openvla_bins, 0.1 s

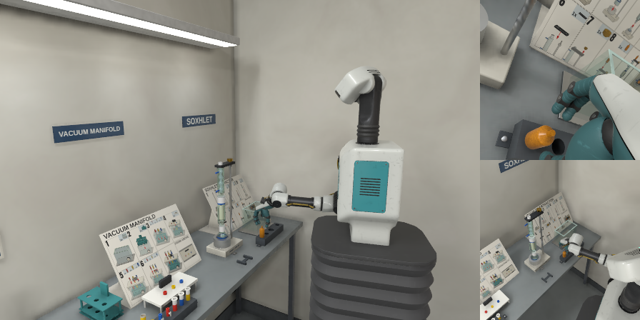R 118 339 1678, 2 98 19, -69 -12 71, 46, tips 15 16 124, 24 77 125, 6 77 125, -10 40 66, -22 39 60. Base. Camera 766, -1 -98 -19

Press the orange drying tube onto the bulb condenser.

128 135 130 128 128 128 104 128 130 128 128 126 128 128 126 128 128 128 128 128 128 128 128 128 128
